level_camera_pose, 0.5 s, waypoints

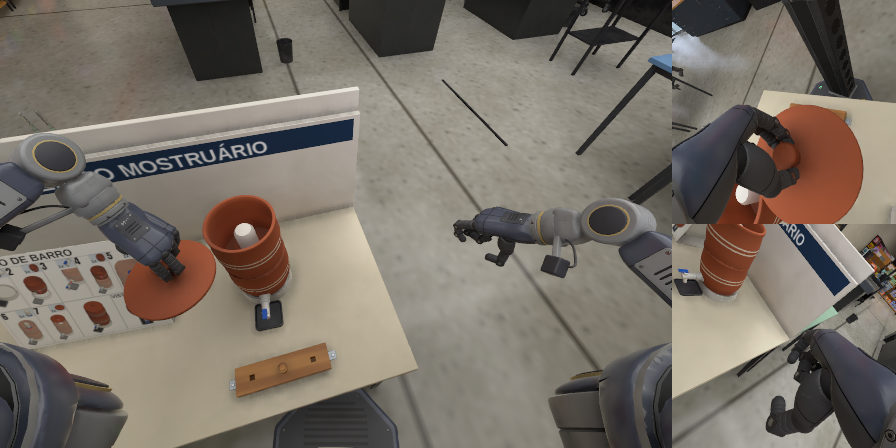R 298 524 308, -7 100 2, -72 -6 69, 29, tips 16 16 107, 16 78 108, 6 43 74, -10 40 66, -21 39 60. L -335 486 246, -12 99 6, -88 -14 45, 23, tips 15 -25 124, 24 -64 125, 5 -63 125, -10 -42 56, -22 -42 51. Base. Head 0 54. Camera 886, 0 81 58, 100 0 0
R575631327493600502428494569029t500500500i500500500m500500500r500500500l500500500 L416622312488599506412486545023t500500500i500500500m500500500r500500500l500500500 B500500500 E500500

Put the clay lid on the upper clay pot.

R575631327493600502428493569029i501500500m500500499l501501499 L436618342486599502401486508008t503472490i497514495m500512494r500500501
